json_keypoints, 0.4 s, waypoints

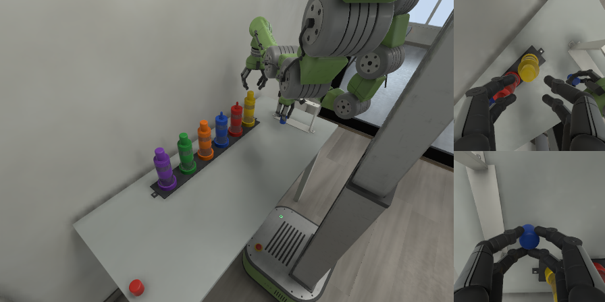R 347 -289 833, 0 0 -100, 0 100 0, 15, tips 19 -15 145, 18 16 146, -18 3 139, -18 -9 143. L 500 -196 996, 4 -1 -100, -71 -71 -2, 47, tips 19 31 146, 18 -31 147, -18 -31 146, -18 31 146. Base. Camera -42 673 1507, 45 -57 -69, -77 -64 2
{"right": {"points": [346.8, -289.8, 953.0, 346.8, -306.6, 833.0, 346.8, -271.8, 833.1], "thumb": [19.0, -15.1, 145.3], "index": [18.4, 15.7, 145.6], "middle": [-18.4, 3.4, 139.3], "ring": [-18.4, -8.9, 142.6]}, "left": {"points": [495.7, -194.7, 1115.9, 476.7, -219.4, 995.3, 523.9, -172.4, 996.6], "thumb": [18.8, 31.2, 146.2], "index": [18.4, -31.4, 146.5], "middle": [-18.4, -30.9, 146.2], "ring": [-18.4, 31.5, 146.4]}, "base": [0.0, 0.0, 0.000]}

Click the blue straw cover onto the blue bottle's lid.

{"right": {"points": [344.2, -287.0, 954.8, 344.5, -296.8, 834.7, 344.5, -276.8, 834.8], "thumb": [18.0, -5.1, 141.3], "index": [23.4, -1.3, 138.6], "middle": [-16.4, -3.7, 135.3], "ring": [-18.4, 1.1, 137.6]}, "left": {"points": [493.0, -191.7, 1117.4, 474.2, -216.8, 996.9, 521.5, -169.7, 998.2], "thumb": [18.7, 31.2, 146.3], "index": [18.4, -31.1, 147.1], "middle": [-18.4, -31.2, 146.3], "ring": [-18.4, 31.6, 146.3]}, "base": [-35.2, 39.4, 0.001]}
